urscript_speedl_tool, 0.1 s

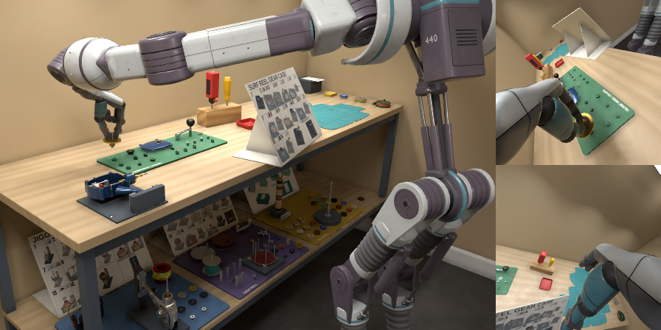R 165 18 1770, 0 100 0, -44 0 90, 119, tips 21 -14 152, 30 130 154, 6 130 155. L -429 476 1450, 0 100 -1, -75 -1 -66, 0, tips 22 -45 153, 25 -70 155, 9 -56 79. Base. Camera 584, 1 37 93, 100 -3 0

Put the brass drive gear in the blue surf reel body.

speedl(in_tool([0.000, 0.000, 0.000, 0.00, 0.00, 0.00]), a=5) # right
rq_move(0) # right
set_thumb([0.000, 0.000, 0.000]) # right
set_index([0.000, 0.000, 0.000]) # right
set_middle([0.000, 0.000, 0.000]) # right
speedl(in_tool([0.104, 0.056, -0.042, 0.00, 0.00, 0.00]), a=5) # left
rq_move(255) # left
set_thumb([0.000, 0.000, 0.000]) # left
set_index([0.000, 0.000, 0.000]) # left
set_middle([0.000, 0.000, 0.000]) # left
set_base([0.000, 0.000, 0.00])
